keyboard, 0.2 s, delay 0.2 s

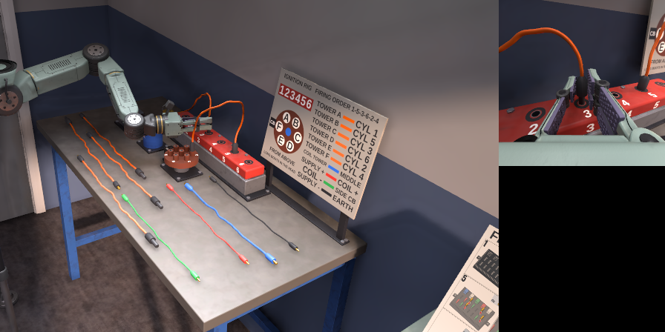R -100 768 1636, 96 0 28, 28 0 -96, 18. Base. Camera 909, 3 50 87, 100 -7 0

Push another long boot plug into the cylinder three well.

> f8 x18
